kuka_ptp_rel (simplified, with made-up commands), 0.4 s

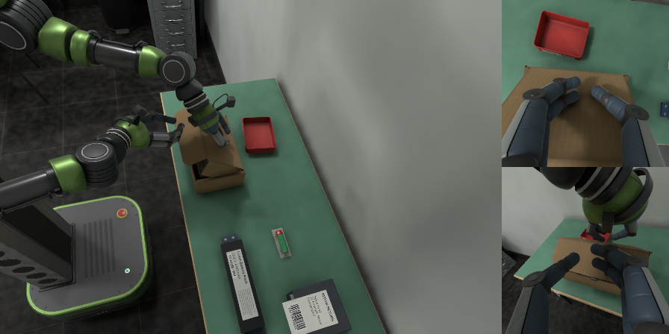R joints -22 -24 101 78 -40 16, 444 -4 199, 86 33 -39, 36 -93 0, 16, tips 0 -17 145, 12 16 146, -12 16 147. L joints -24 8 80 34 -52 92, 575 -22 139, 45 0 -89, 1 -100 0, 16, tips 0 17 146, 12 -15 146, -12 -16 147. Torso joints 836. Base. Camera 427 -537 876, 22 47 -86, 96 -27 10

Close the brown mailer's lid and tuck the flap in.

R: PTP_REL {A1 -0.26, A2 0.62, A3 -0.03, A4 -0.95, A5 -0.44, A6 1.00}
R: GRIP(16.1)
L: GRIP(16.2)
L: SET_middle({middle_x 0.0, middle_y -0.3, middle_z -1.0})
